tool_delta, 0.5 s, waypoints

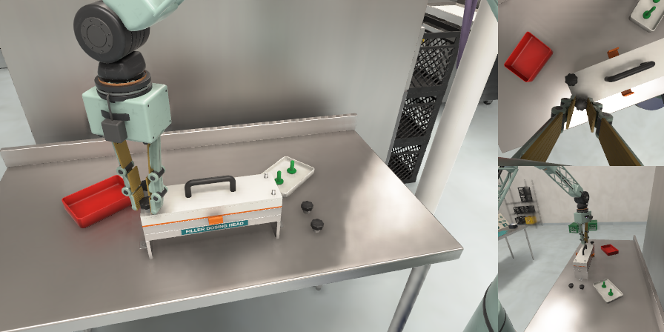R -206 492 587, 0 100 0, 96 0 -28, 30. Base. Camera 1505, 1 57 82, 100 -1 0

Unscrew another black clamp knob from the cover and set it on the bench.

R499500501500500408470 B500500500
